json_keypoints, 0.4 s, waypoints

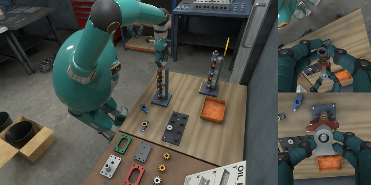R 422 -74 267, 0 0 -100, 39 92 0, 21, tips 0 -19 145, 12 19 146, -12 20 147. L 295 57 371, -2 0 -100, 76 65 -1, 7, tips 0 12 145, 12 -12 146, -12 -14 147. Base. Camera 431 -844 780, -14 72 -68, 99 9 -10
{"right": {"points": [421.2, -74.2, 386.7, 413.6, -92.9, 266.6, 429.6, -54.8, 266.7], "thumb": [0.0, -18.9, 144.9], "index": [11.5, 19.4, 146.1], "middle": [-11.5, 19.8, 146.6]}, "left": {"points": [296.6, 56.9, 491.1, 304.9, 66.0, 370.9, 284.3, 48.4, 371.2], "thumb": [0.0, 11.6, 144.7], "index": [11.5, -11.6, 145.7], "middle": [-11.5, -13.5, 147.1]}, "base": [0.0, 0.0, 0.000]}

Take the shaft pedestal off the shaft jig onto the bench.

{"right": {"points": [421.3, -74.3, 440.5, 416.4, -86.3, 320.5, 426.7, -61.7, 320.6], "thumb": [0.0, 5.5, 133.2], "index": [11.5, 1.4, 139.2], "middle": [-11.5, -1.2, 138.7]}, "left": {"points": [297.0, 57.0, 490.8, 302.5, 63.8, 370.7, 287.2, 50.8, 370.9], "thumb": [0.0, 5.0, 141.9], "index": [11.5, -6.8, 143.8], "middle": [-11.5, -7.8, 145.2]}}
